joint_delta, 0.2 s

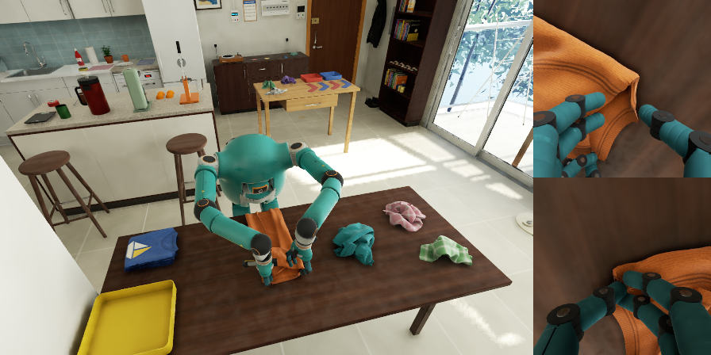R joints 119 34 -71 52 95 -94 -126, 638 -54 19, -10 7 -99, -98 17 11, 0, tips 0 -4 145, 12 9 147, -12 0 146. L joints 125 41 -82 59 -74 90 73, 630 70 44, -8 -9 -99, 88 46 -12, 33, tips 0 26 145, 12 -25 147, -12 -25 146. Torso joints 313. Base. Camera 1275 -147 959, -81 14 -58, 20 98 -5

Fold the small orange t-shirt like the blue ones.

R497500499499499502499500t500510495i500490496m500493497 L494499498502497494501501t500501501i500499500m500500501
